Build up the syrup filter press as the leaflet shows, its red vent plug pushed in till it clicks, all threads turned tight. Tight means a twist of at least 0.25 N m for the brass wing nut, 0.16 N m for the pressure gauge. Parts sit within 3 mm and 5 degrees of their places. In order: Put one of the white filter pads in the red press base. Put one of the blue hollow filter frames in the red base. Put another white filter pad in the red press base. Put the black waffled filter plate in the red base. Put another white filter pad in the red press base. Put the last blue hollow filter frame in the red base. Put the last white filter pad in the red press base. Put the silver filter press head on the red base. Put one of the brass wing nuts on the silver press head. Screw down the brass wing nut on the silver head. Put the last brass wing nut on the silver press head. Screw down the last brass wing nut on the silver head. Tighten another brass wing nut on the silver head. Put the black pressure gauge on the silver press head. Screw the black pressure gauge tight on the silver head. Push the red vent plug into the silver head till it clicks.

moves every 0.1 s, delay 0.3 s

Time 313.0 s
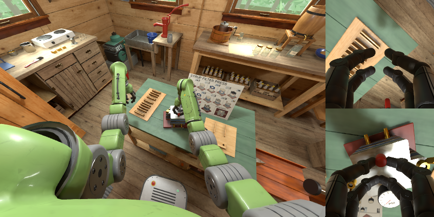C553 R530667367500600500404500527011t519489645i518516645m482503645r482494645e541617291 L438652383500600500403500478014t518515646i518485646m482485647r482515647e447608308

Rt500519491i499472486m500470480r500529481
R502501498t500522489i499468483m500466476r500533478
R501501499t500525486i499464479m500463472r500537473
Rt500528483i499460475m500460467r500540469
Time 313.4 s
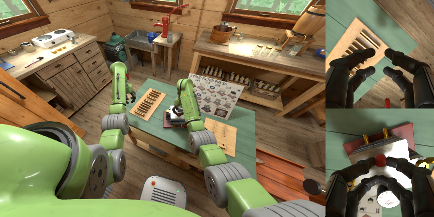C553 R529667367499600500404500527012t519488646i518516645m482503646r482494646e541617292 L438652383500600500403500478014t518515646i518485646m482485647r482515647e447608308

R501500500i499460475
Ri499460475
R500500499t500528484
R499498500t500526485i499462477m500462469r500538471
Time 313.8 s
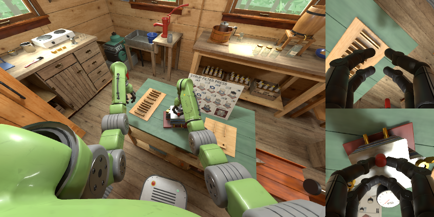C553 R529667367499600500404500527011t519488645i518516645m482503646r482494645e540616292 L438652383500600500403500478014t518515646i518485646m482485647r482515647e447608308

R500499500t500528484i499460475m500460467r500540469
R501501500t500525487i499464479m500464472r500537474
R501502499t500519491i499471486m500469479r500530481
R502503498t500522489i499468483m500466475r500533477
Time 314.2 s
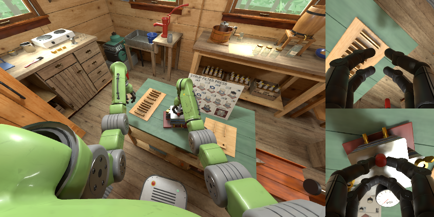C553 R529667368500600500404500527011t519488645i518516645m482503645r482494645e540616292 L438652383500600500403500478014t518515646i518485646m482485647r482515647e447608308

Rt500525487i499464480m500463471r500537474
R501503499t500528484i500461476m500460466r500540469
R502501500m500459466
R502501500
